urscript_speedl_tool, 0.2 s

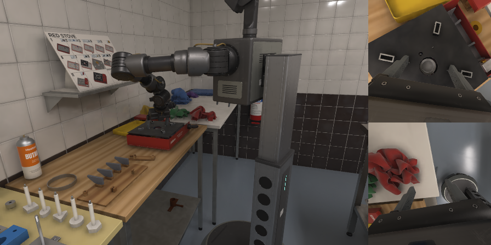R 275 381 1649, -8 98 15, 93 13 -34, 76. L -168 415 1292, -21 87 45, 90 0 43, 102. Camera 513, -1 30 95, 100 2 0

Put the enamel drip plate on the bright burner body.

speedl(in_tool([0.000, 0.000, 0.000, 0.00, 0.00, 0.00]), a=5) # right
rq_move(79) # right
speedl(in_tool([-0.010, 0.001, 0.021, 0.02, 0.00, -0.03]), a=5) # left
rq_move(42) # left
